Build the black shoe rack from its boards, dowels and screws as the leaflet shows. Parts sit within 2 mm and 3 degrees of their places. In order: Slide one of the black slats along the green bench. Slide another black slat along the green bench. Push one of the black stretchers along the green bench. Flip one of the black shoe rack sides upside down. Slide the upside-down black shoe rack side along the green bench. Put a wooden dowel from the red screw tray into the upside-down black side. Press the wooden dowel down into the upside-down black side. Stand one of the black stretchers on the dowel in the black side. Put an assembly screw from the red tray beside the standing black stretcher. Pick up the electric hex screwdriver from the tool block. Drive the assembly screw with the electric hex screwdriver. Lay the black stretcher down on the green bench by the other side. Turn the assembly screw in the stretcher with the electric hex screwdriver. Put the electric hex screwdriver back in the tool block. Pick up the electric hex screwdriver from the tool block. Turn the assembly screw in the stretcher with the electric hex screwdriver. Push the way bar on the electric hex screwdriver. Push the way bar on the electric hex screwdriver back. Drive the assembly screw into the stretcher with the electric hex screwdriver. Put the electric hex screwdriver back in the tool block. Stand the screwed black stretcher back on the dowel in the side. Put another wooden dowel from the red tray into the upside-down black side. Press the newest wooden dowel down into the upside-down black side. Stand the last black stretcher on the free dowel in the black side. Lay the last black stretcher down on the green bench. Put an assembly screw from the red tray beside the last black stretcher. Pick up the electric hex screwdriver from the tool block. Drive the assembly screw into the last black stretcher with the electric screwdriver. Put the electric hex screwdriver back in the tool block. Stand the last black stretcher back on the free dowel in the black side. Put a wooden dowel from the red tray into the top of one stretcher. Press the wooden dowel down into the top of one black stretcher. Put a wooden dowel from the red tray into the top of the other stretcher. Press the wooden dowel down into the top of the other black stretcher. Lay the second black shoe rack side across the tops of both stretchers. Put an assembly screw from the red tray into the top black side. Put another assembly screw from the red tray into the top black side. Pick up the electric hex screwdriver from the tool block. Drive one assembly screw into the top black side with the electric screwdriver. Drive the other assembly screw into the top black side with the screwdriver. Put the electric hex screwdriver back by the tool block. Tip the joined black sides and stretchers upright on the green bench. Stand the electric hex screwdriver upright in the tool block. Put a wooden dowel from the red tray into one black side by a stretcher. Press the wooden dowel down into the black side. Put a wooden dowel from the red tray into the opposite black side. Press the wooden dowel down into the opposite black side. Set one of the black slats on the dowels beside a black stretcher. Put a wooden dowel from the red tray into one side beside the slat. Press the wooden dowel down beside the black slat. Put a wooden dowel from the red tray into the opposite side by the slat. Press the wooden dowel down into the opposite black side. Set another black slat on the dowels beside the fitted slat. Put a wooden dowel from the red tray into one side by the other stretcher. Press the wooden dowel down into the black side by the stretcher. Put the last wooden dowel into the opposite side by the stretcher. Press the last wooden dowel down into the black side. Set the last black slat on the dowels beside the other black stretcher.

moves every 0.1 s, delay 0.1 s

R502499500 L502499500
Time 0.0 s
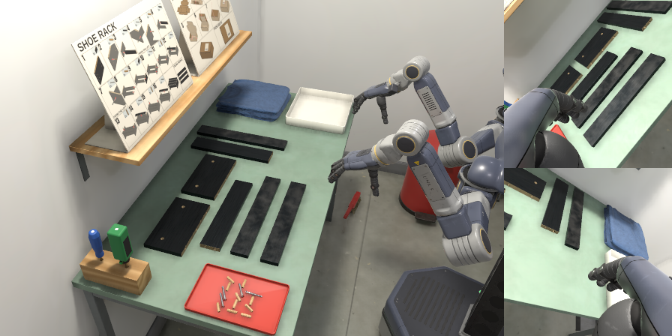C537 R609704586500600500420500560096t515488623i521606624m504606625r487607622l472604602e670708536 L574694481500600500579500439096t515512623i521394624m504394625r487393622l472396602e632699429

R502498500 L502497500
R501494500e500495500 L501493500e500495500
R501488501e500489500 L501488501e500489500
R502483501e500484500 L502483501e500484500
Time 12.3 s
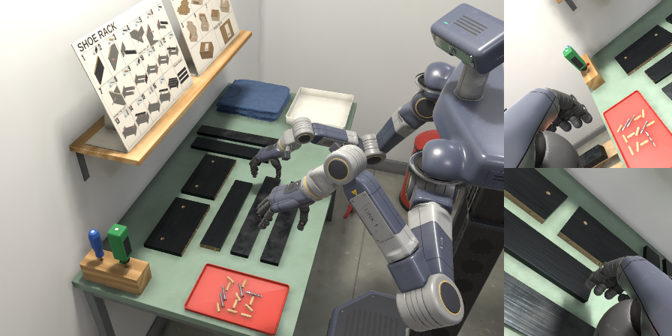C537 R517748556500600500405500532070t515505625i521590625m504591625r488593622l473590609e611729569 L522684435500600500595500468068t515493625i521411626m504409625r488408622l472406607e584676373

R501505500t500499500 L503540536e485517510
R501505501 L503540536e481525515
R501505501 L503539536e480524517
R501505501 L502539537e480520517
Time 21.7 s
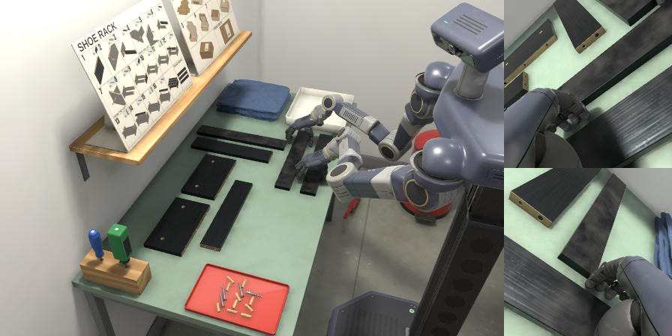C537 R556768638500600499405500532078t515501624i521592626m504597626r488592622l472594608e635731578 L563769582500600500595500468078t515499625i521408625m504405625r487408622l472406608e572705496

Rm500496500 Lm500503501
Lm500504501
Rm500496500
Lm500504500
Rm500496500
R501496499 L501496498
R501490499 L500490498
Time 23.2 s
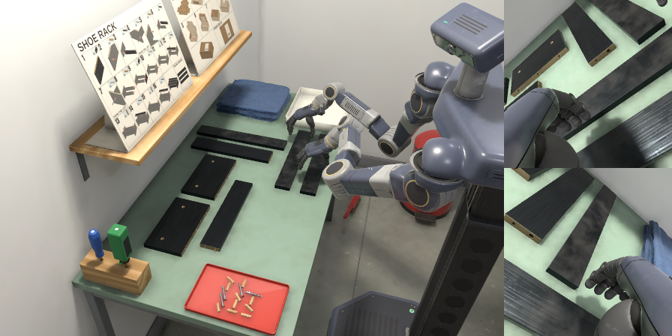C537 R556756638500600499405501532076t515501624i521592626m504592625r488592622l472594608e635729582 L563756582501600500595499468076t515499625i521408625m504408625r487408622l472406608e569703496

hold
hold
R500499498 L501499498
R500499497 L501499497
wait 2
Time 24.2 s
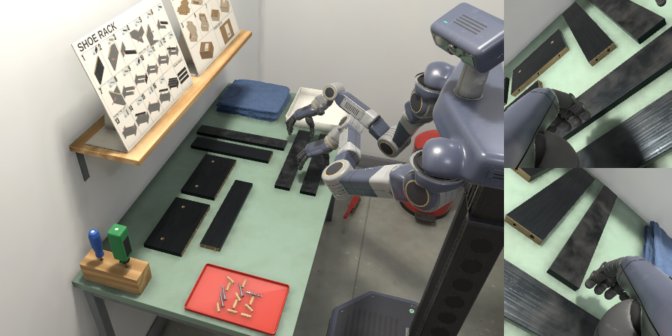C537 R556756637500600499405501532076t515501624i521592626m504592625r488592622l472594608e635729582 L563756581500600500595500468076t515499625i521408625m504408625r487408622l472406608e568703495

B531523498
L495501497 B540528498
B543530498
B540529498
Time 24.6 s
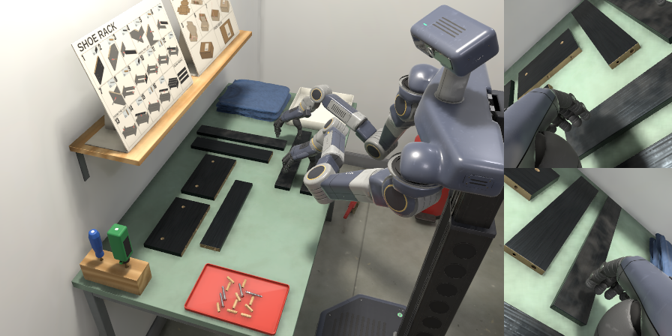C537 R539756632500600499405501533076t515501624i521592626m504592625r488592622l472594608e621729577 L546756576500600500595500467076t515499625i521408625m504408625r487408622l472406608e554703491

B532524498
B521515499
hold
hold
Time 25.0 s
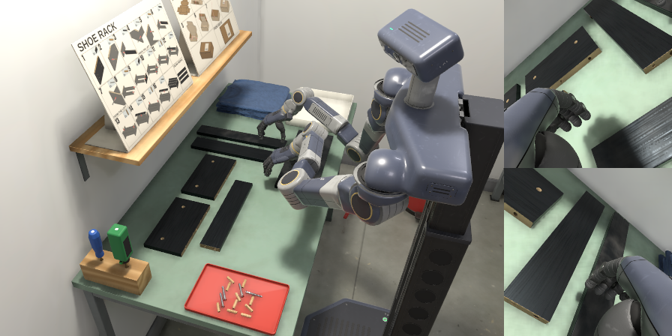C537 R525756628501600499406501533076t515501624i521592626m504592625r488592622l472594608e605729572 L531756572501600500594499467076t515499625i521408625m504408625r487408622l472406608e537703487

hold
hold
hold
hold
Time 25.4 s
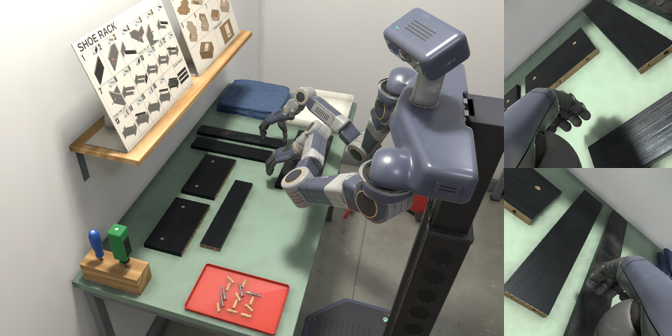C537 R527756629500600499406501533076t515501624i521592626m504592625r488592622l472594608e605729572 L533756573500600500594500467076t515499625i521408625m504408625r487408622l472406608e537703487

hold
hold
hold
hold
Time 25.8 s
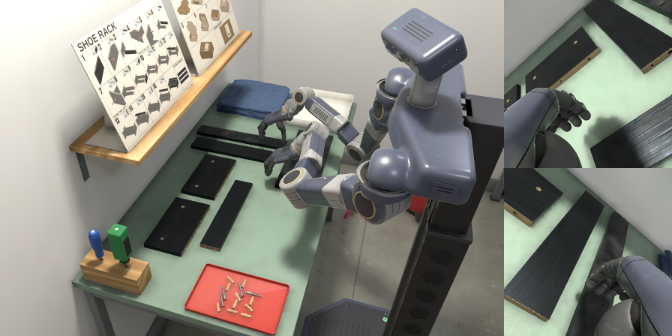C537 R526756628500600499406501533076t515501624i521592626m504592625r488592622l472594608e604729572 L532756572501600500594499467076t515499625i521408625m504408625r487408622l472406608e537703487

Lt501499500
Lt519489501i501490498m500495500r500499500
Lt547464493i503475492m500481500r499489499l499497499
Lt556439476i505459481m500461494r498470493l495489494
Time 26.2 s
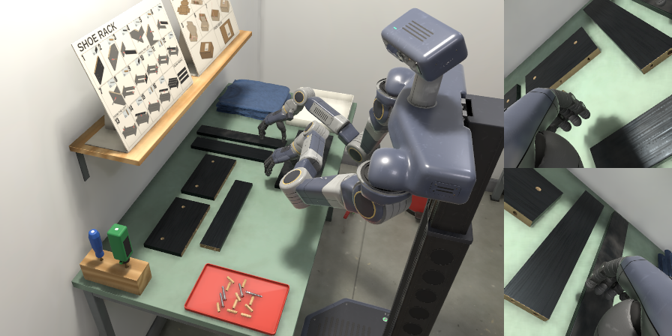C537 R526756628500600499406501533076t515501624i521592626m504592625r488592622l472594608e604729572 L532756572501600500594499467075t526493626i521402624m504405626r487407622l472406608e537703487

Lt534423458i505460474m501448479r496462486l491478486
Lt496429455i503477482m501460477r496467483l491478484
Li501490490r497477483l492481483
Lt485480487i500497497l496489488
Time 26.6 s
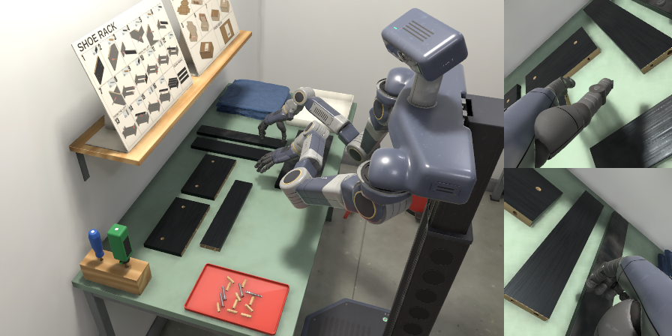C537 R526756628500600499406501533076t515501624i521592626m504592625r488592622l472594608e604729572 L532756572500600500594500467038t568408582i526360600m505351606r483365607l463384593e537703487

Lt495499501i497508509m499508508r500496497
Lt497515510i491538526m499550523r501521514l500508507
Lt488530513i490572529m500593504r504574516l506547520
Lt474540507i495579516m502594464r507597480l514578499
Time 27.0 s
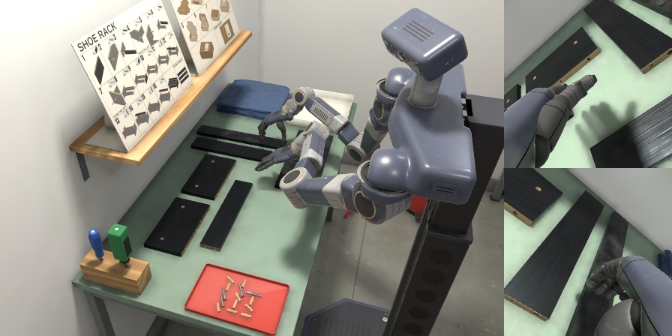C537 R526756628500600499406501533076t515501624i521592626m504592625r488592622l472594608e604729572 L532756572501600500594499467014t560408583i520380617m504379623r483371610l461383592e537703487

Lt465540495i499555502m502556453r506574453l516570467
Lt469542492i502529496l505538458
Lt473541492i500514497l505508472
Lt474541490m500501498r500501493l503500490
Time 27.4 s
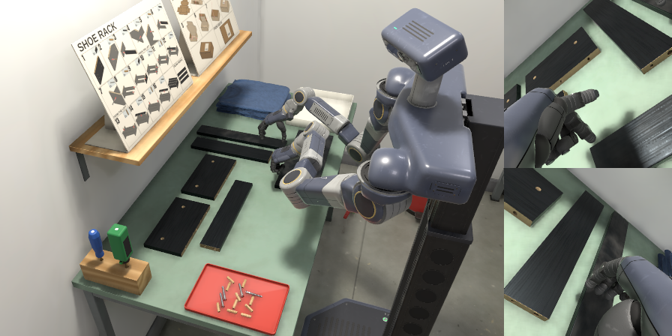C537 R526756628500600499406501533076t515501624i521592626m504592625r488592622l472594608e604729572 L532756572501600500594499467000t551413591i515440628m506456579r490460572l476462567e537703487

Lt475540491i499510498m501501498r500500496l501499496
Rt500499500i499503500m500493499r500498500 Lt475541491m501501498r500500497
Rt500494500i497507500m500477490r500479496l501490503 Li498507498m500500498
Rt500490499i496511499m501457470r501459480l504464499 Lt490533495i498502499m500499497
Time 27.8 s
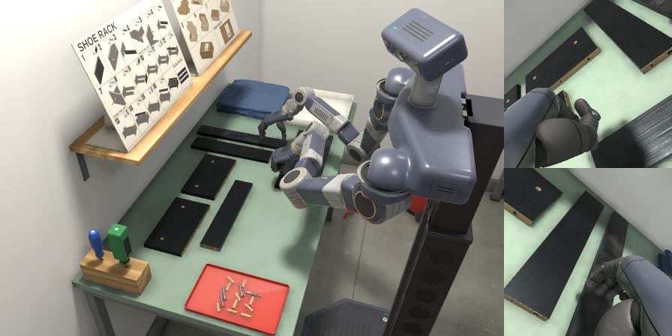C537 R526756628500600499406501533075t515501624i520594626m504588624r488591622l472593608e604729572 L532756572500600500594499467000t534435584i517450625m506457577r490460567l477461560e537703487

Rt500489498i495510498m502461455r502454457l507446476 Lt495511498
Ri497506498m502477462r502470453l505459455
Rt500495499r501490468l502482457 Lt498503499
Rt500498500m501499493r501498489l500500475 Lt498503499i498501500
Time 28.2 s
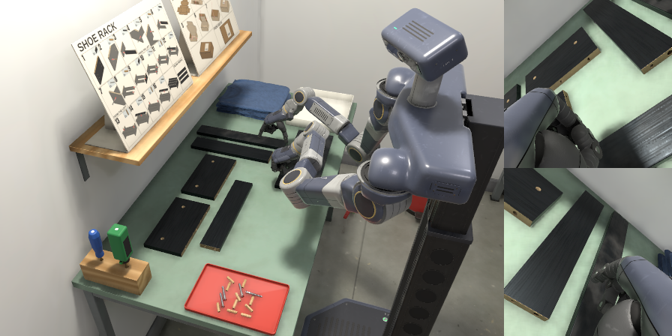C537 R526756628500600499406501533070t515489623i515605624m506544579r490540575l479537576e604729572 L532756572501600500594499467000t526454581i517451625m506456574r490460566l478461560e537703487

Rm500500497r500500498l500500493 Lt498502499i499501500
Rr500500498l501500498 Lt497501500
Rr500500498l500500498 Lt497500500
Rr500500498
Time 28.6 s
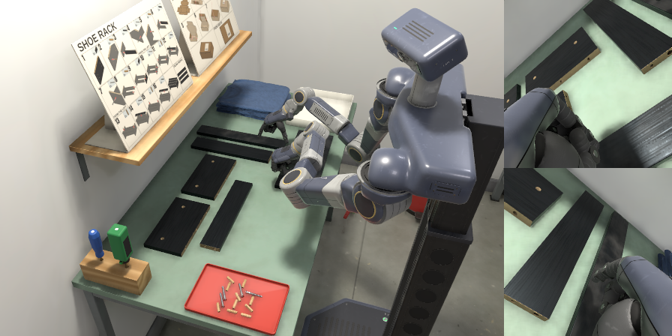C537 R526756628500600499406501533072t515488623i515605623m506544574r490540569l479538562e604729572 L532756572501600500594499467000t524456580i517452625m506456574r490460566l478461560e537703487

R497499495500499501500t500512501i500488502r500500498 L498499495501499500500
R491498486500496502500r500500498 L491499486501497499500t499500500i500501500
R482497476500492502500t500513501 L483499476502494498500
R474496467500489503500t500505500i500494500 L476500466503492497500
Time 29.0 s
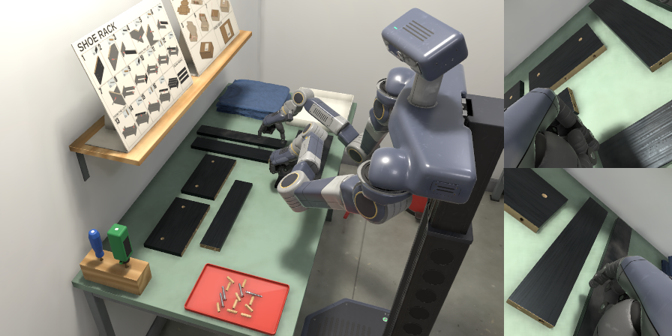C537 R523756625499600499404499529055t515499624i515595625m506544574r490540567l478539560e604729571 L529756569501600501595499470000t522456580i517452625m506456574r490460566l478461560e535704484

R469496461499488505500t500503500i500497500 L471500460503490497500
R468496458499487505500t501514500i501486500m500500498r500500498l501501498 L470499458504489497500e482513463
R468496457499486505500t500506500i500494500m500499500r500500499l501500500 L470499458504489497500
R468496458499486506500t500499500i500501500m500500501r500500501 L470500458503490497500
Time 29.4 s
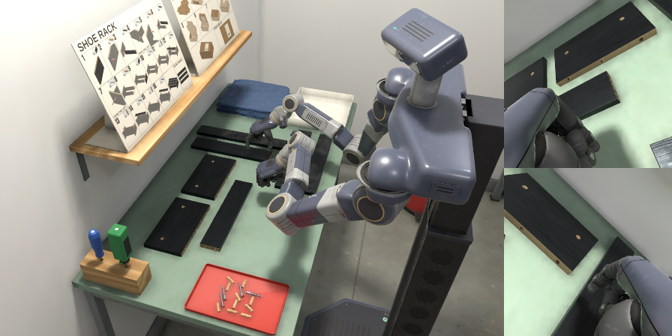C537 R509755608493600497401493510041t515508625i516585626m506544573r490540565l479539559e601730569 L517756552505600508599496485000t521456580i517453624m506456574r490460566l478461560e527711469

R468497458499486506500r500500501l500500501 L470500458503489497500
R468497458499486505500 L469499458503489497500e495511463
R467496458499487505500 L469500458503489497500e497509463
R467496459500487506500 L470500457503489497500e501509464
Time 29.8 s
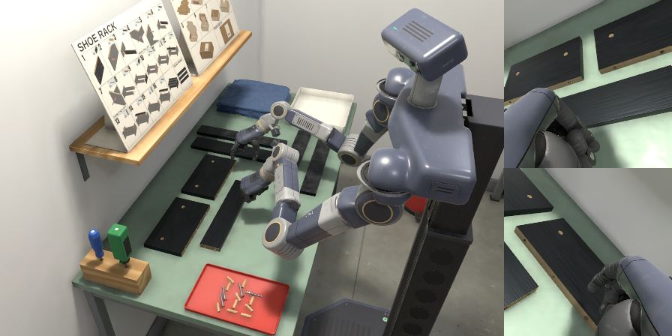C537 R494754589486599493402486489047t515504624i515589625m506544575r490540566l479539560e595729569 L503756534508599514600491501000t521456580i517453624m506456574r490460566l478461560e524717451

R467496458500486506500 L470500457503490497500e504509466
R468496458499486505500 L470500458503490497500e505508468
R468496459499486505500 L470499458504489497500e506506471
R467496459499487506500 L470499458504489497500
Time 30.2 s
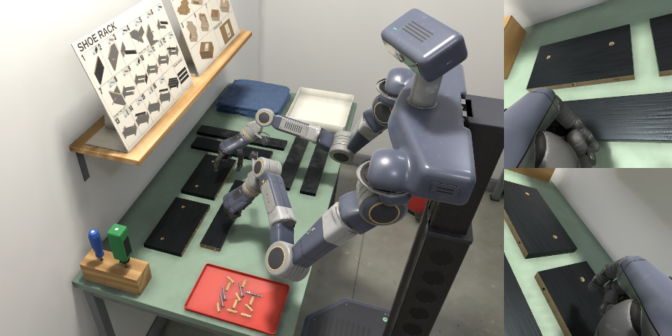C537 R479752571481598489408478469047t515504624i515589625m506544575r490540566l479539560e586726570 L490756516510597521598486516000t521456580i517453624m506456574r490460566l478461560e526721436

R467496458499487506500 L469499458503489497500
R467497459499486506500 L470500458503489497500
R469497461499487506500 L471500460503490497500e504500481
R473497465499489505500 L475500464503491497500e502498484
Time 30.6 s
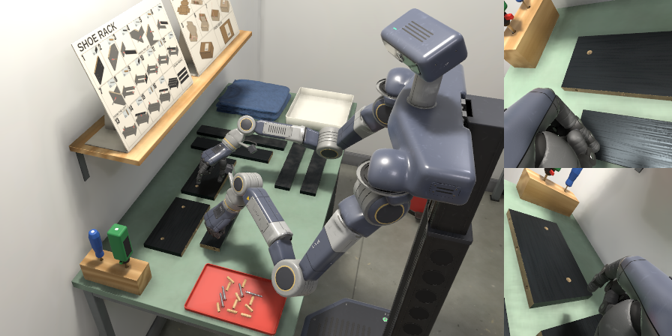C537 R464751553476596483418471450047t515504624i515589625m506544575r490540566l479539560e574721568 L476756498511595528593480531000t521456580i517453624m506456574r490460566l478461560e530723425

R478497472499491504500 L480499471502493498500e501498489
R485497481500493503500 L487499480502495499500e500499493
R492498489500496502500 L492499489501497500500
R498498495 L497499495500498500500
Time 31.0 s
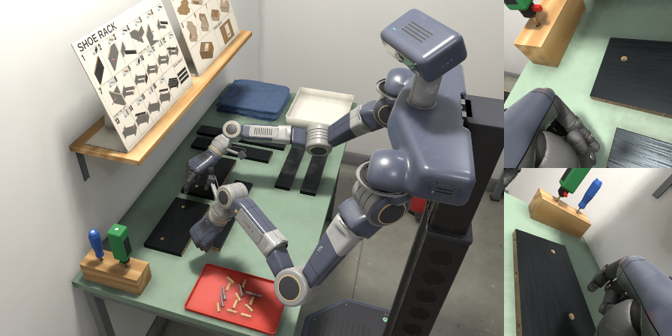C537 R455751542474594479427467441047t515504624i515589625m506544575r490540566l479539560e563715564 L468756487511594533589476539000t521456580i517453624m506456574r490460566l478461560e531723419

R501499499
hold
hold
hold
hold
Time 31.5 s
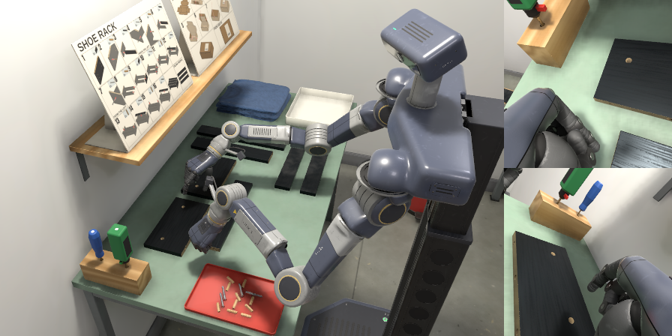C537 R454750541474594479427466441047t515504624i515589625m506544575r490540566l479539560e562714564 L467756486511594532588476540000t521456580i517453624m506456574r490460566l478461560e531723419

R502499501 L501499501
L502499502
hold
hold
hold
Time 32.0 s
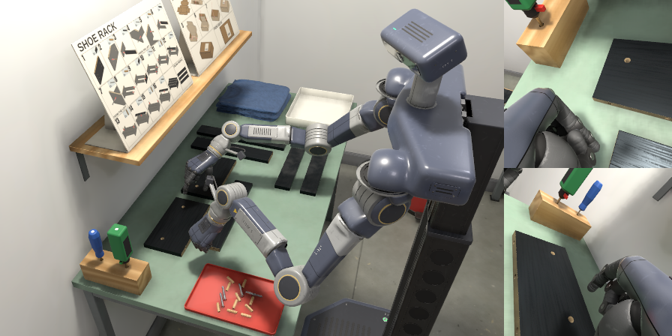C537 R454750541474594479427466441047t515504624i515589625m506544575r490540566l479539560e562714564 L467756487511594532588476540000t521456580i517453624m506456574r490460566l478461560e530723419

L501506499
L501514499
L502521499
L502525501
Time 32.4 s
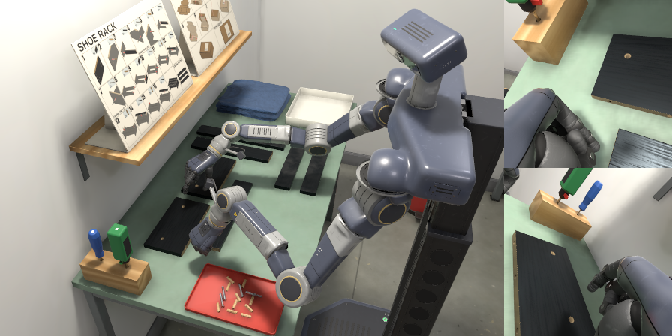C537 R454750541474594479427466441047t515504624i515589625m506544575r490540566l479539560e562714564 L467760487511594532588476540000t521456580i517453624m506456574r490460566l478461560e532724419

L503521505
L505513509
L505505511
L505501512
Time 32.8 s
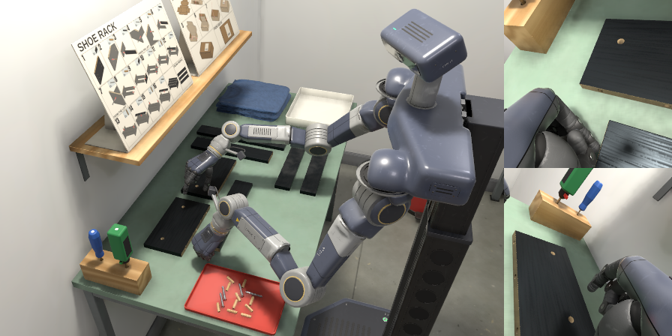C537 R454750541474594479427466441047t515504624i515589625m506544575r490540566l479539560e562714564 L468768489511594532588476540000t521456580i517453624m506456574r490460566l478461560e534726421

L506499514
L506499516e492495507
L508499522i500498501
L511499527
